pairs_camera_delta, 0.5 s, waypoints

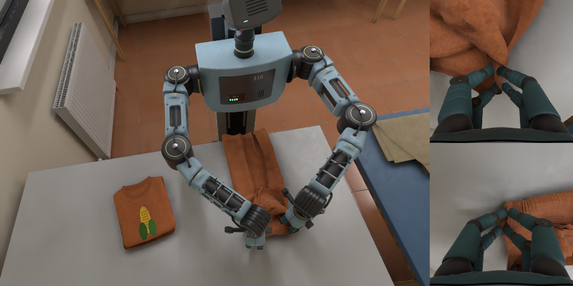R 133 329 882, 10 53 84, 3 -85 53, 0, tips 19 2 130, 19 17 130, -19 10 132, -19 -6 132. L 276 278 892, 6 53 85, 88 -44 21, 0, tips 18 -1 130, 19 -17 130, -19 -8 133, -19 7 133. Base. Camera 1753, -6 -53 -84

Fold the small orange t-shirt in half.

R: position x=-1 y=+0 z=+0 rotation rx=+0.0 ry=+0.0 rz=+0.0 thumb thumb_x=+0 thumb_y=+23 thumb_z=-17 index index_x=+0 index_y=-37 index_z=-23 middle middle_x=+0 middle_y=-42 middle_z=-33 ring ring_x=+0 ring_y=+40 ring_z=-34 | L: position x=-2 y=+9 z=+5 rotation rx=-0.9 ry=-7.3 rz=-11.9 thumb thumb_x=+0 thumb_y=-24 thumb_z=-17 index index_x=+0 index_y=+38 index_z=-24 middle middle_x=+0 middle_y=+43 middle_z=-35 ring ring_x=+0 ring_y=-43 ring_z=-35 | base forward=+0 left=+0 turn_left=+0.0
